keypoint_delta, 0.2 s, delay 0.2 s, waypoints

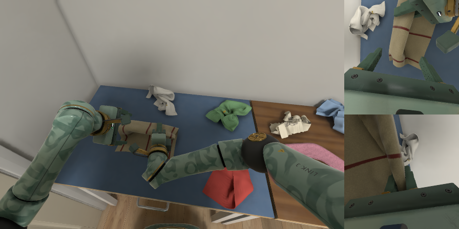R -52 543 354, -4 30 95, 7 -95 30, 17. L -167 476 309, 28 85 44, -14 49 -86, 90. Base. Head 0 52. Camera 1382, 0 79 62, 100 0 0

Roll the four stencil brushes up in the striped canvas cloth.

R499499500503492503502511497 L513494549487495430490553452 B500500500 E500500
